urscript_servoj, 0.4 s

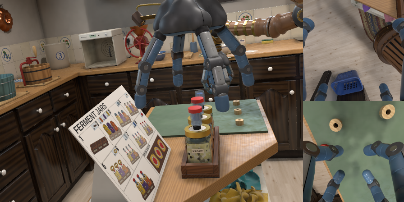R joints 30 -3 28 95 2 -93 -64, 300 -614 108, 1 2 -100, 99 10 1, 65, tips 0 -42 179, 42 0 179, 1 43 179, -42 0 179. L joints -12 27 10 89 -5 -116 90, 711 191 345, 0 0 -100, 0 -100 0, 195, tips 0 110 179, 110 0 179, 0 -110 179, -110 0 179. Torso joints 689. Base. Camera 912 736 491, -19 -94 -26, -96 24 -14
servoj([0.5307, -0.0576, 0.4927, 1.6586, 0.0426, -1.6160, -1.1242]) # right
rq_move(170) # right
set_thumb([0.000, -0.042, 0.179]) # right
set_index([0.042, 0.000, 0.179]) # right
set_middle([0.001, 0.043, 0.179]) # right
set_ring([-0.042, 0.000, 0.179]) # right
servoj([-0.2066, 0.4762, 0.1799, 1.5505, -0.0915, -2.0171, 1.5775]) # left
rq_move(0) # left
set_thumb([0.000, 0.110, 0.179]) # left
set_index([0.110, 0.000, 0.179]) # left
set_middle([0.000, -0.110, 0.179]) # left
set_ring([-0.110, 0.000, 0.179]) # left
set_torso([0.689])
set_base([0.000, 0.000, 0.0000])

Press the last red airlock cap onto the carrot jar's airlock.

servoj([0.6396, 0.0677, 0.6073, 1.4312, -0.0321, -1.4904, -1.3062]) # right
set_thumb([0.000, -0.043, 0.178]) # right
set_index([0.043, 0.000, 0.179]) # right
set_ring([-0.043, 0.000, 0.179]) # right
set_base([0.000, 0.000, -0.0003])
